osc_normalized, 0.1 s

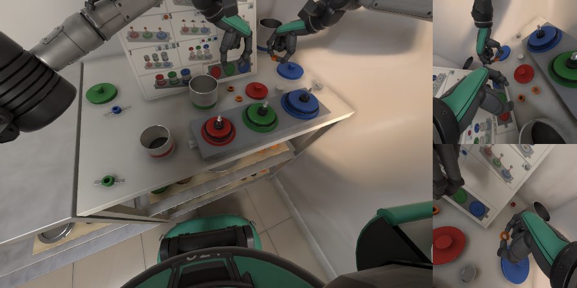R 667 -300 57, -1 8 -100, 93 38 2, 9, tips 17 29 106, 18 64 108, 6 44 68, -10 40 61, -21 39 55. L 598 -132 94, 0 -1 -100, -35 94 -1, 40, tips 15 -19 124, 24 -74 126, 6 -74 125, -10 -40 66, -21 -39 60. Base. Camera 182 -12 351, 49 -10 -87, -14 -99 4

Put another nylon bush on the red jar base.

[-0.158, -0.038, 0.055, -0.007, 0.000, 0.038, 1.00, 0.000, 0.000, 0.000, 0.000, 0.000, 0.000, 0.000, 0.000, -0.006, 0.000, 0.000, 0.000, -0.001, 0.003, -0.006, 0.000, 0.000, 0.000, 0.000, 0.000, 0.000, 0.17, 0.000, 0.000, 0.000, 0.000, 0.000, 0.000, 0.000, 0.000, 0.000, 0.000, 0.000, 0.000, 0.000, 0.000, 0.000, 0.000, 0.000, 0.000]
